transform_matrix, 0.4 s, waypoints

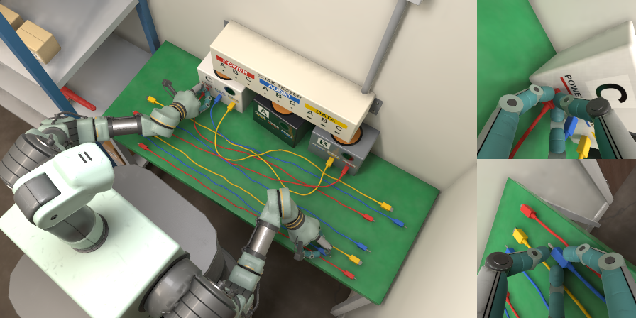R 388 -309 22, 6 -66 -74, -6 74 -67, 19, tips 0 -18 145, 15 9 145, -15 9 145. L 561 292 55, 85 12 -52, 51 7 86, 2, tips 0 4 144, 13 -4 147, -10 -4 147. Base. Camera 60 -323 1372, 27 26 -93, 63 -77 -3
right matrix: -0.996 -0.060 0.062 0.388 -0.086 0.742 -0.664 -0.309 -0.006 -0.667 -0.745 0.022; gripper: 0.019; thumb: 0.000 -0.018 0.145; index: 0.015 0.009 0.145; middle: -0.015 0.009 0.145
left matrix: -0.142 0.512 0.847 0.561 0.990 0.074 0.122 0.292 0.000 0.856 -0.517 0.055; gripper: 0.002; thumb: 0.000 0.004 0.144; index: 0.013 -0.004 0.147; middle: -0.010 -0.004 0.147
base: 0.000 0.000 0.000

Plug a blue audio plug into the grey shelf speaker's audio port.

right matrix: -0.996 -0.060 0.063 0.392 -0.087 0.741 -0.665 -0.309 -0.007 -0.668 -0.744 0.016; gripper: 0.002; thumb: 0.000 -0.010 0.142; index: 0.005 0.003 0.141; middle: -0.005 0.003 0.141
left matrix: -0.143 0.507 0.850 0.565 0.990 0.075 0.122 0.293 -0.001 0.858 -0.513 0.056; gripper: 0.016; thumb: 0.000 -0.009 0.137; index: -0.017 0.007 0.127; middle: 0.020 0.009 0.125
